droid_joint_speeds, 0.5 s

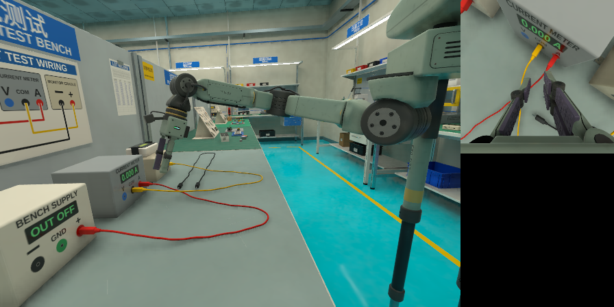R joints 41 98 -81 89 -83 79 0, 835 102 97, 24 27 -93, 75 -66 0, 24. Torso joints 591. Base. Camera 441 621 265, 32 -92 -22, -95 -31 -5

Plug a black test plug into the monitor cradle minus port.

[0.09, -0.11, 0.09, -0.19, 0.19, 0.18, -0.97, 0.80, 0.000, 0.000, 0.000, 0.000]
